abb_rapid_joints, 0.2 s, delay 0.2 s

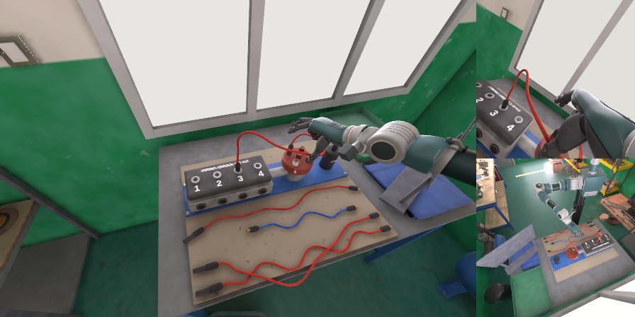R joints 108 77 -118 116 85 -18 15, 545 -201 289, 28 34 -90, 81 41 41, 94, tips 15 -8 124, 24 101 126, 6 101 126, -10 41 66, -21 39 60. Torso joints 782. Base. Camera 132 -6 682, 67 0 -74, -1 -100 0
MoveAbsJ [107.8,77.4,-117.5,115.7,85.0,-17.5,14.7], vmax, fine, tool0;
g_MoveTo 93.6;
Set_thumb [14.9,-7.6,124.4];
Set_index [23.5,100.9,125.5];
Set_middle [6.0,101.0,125.6];
Set_ring [-9.8,40.6,65.7];
Set_little [-21.4,38.8,59.7];
Set_torso [781.7];
Set_base [0.0,0.0,0.0];

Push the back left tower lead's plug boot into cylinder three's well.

MoveAbsJ [107.3,65.2,-117.6,105.7,85.1,-14.9,19.5], vmax, fine, tool0;
g_MoveTo 93.2;
Set_thumb [14.9,-7.6,124.8];
Set_index [23.6,101.5,125.4];
Set_ring [-9.8,40.1,65.2];
Set_little [-21.2,38.7,59.8];
Set_base [-0.1,0.2,0.0];
